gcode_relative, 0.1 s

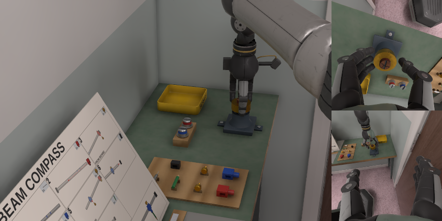R 464 -297 296, 65 58 -50, 68 -74 2, 126, tips 0 -75 145, 23 74 147, 0 74 147, -23 74 147. L 653 54 76, 0 1 -100, -87 50 1, 59, tips 0 38 145, 23 -36 146, 0 -39 146, -23 -36 146. Base. Camera -457 796 778, 80 -37 -48, -43 -90 -2

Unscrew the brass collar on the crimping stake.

T2 G91 G1 X0.5 Y0.8 Z-0.5 A0.0 B-0.1 C-12.3 S57.0
T2 M100 (middle) 0.0 1.6 -0.2
